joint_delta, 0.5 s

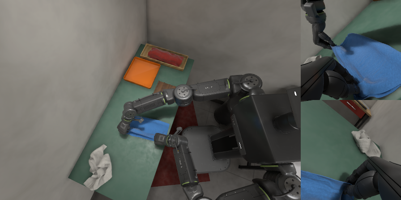R joints 76 5 -84 19 107 -55 -47, 674 -91 838, -5 -3 -100, 63 78 -6, 0, tips 13 33 105, 19 41 105, 7 41 107, -10 38 102, -23 40 92. L joints 84 20 -108 104 42 -60 81, 473 -32 832, 0 0 -100, -93 37 0, 0, tips 15 -33 106, 17 -44 106, 7 -42 107, -11 -38 102, -23 -40 92. Torso joints 676. Base. Camera 533 107 1783, -2 -39 -92, -100 6 -1

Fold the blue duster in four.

R502512485521514504511500t502524490i497487494m497492495r500500500 L500501500501499501500501t501474488i500514494m497509494r500500500l500500500 B500500500
